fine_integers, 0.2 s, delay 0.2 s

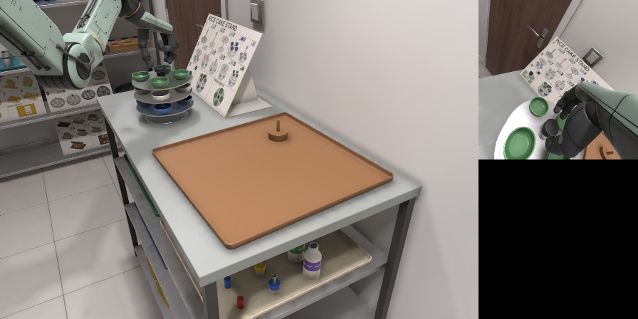R 678 357 199, 1 -1 -100, 100 -4 1, 49, tips 19 21 149, 30 91 150, 8 88 150, -14 48 79. Base. Camera -34 -709 562, 61 61 -51, 69 -72 -3
67835,35711,19895,22599,21717,2,4905,1919,2133,14855,3030,9110,15014,802,8786,14961,-1375,4836,7932,0,0,0

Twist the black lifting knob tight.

67749,35731,18208,22661,21680,14,4536,1922,2329,14872,3028,8870,15039,803,8806,14991,-1424,4837,7966,-1,1,2
